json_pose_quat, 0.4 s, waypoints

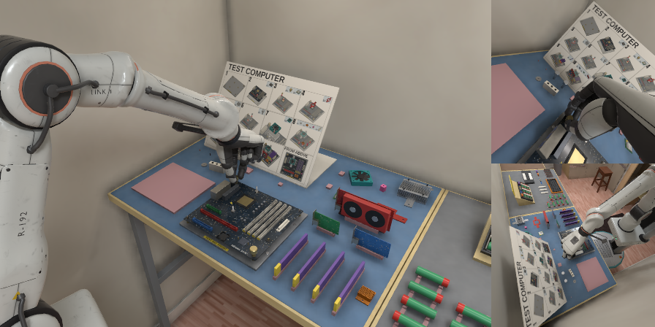R 648 256 53, -1 1 -100, 86 52 0, 6, tips 21 52 176, 34 79 178, 9 80 178, -14 58 81, -31 59 74. Base. Camera 165 -453 667, 49 67 -56, 79 -61 -4
{"arm": {"position": [0.648, 0.256, 0.053], "rotation": [0.006, -0.491, -0.871, -0.001], "gripper": 0.006, "thumb": [0.021, 0.052, 0.176], "index": [0.034, 0.079, 0.178], "middle": [0.009, 0.080, 0.178], "ring": [-0.014, 0.058, 0.081], "little": [-0.031, 0.059, 0.074]}, "base": [0.000, 0.000, 0.000]}

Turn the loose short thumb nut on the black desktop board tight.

{"arm": {"position": [0.648, 0.258, 0.055], "rotation": [0.002, -0.592, -0.806, -0.002], "gripper": 0.000, "thumb": [0.023, 0.070, 0.170], "index": [0.032, 0.071, 0.175], "middle": [0.009, 0.071, 0.174], "ring": [-0.014, 0.060, 0.079], "little": [-0.031, 0.060, 0.073]}}
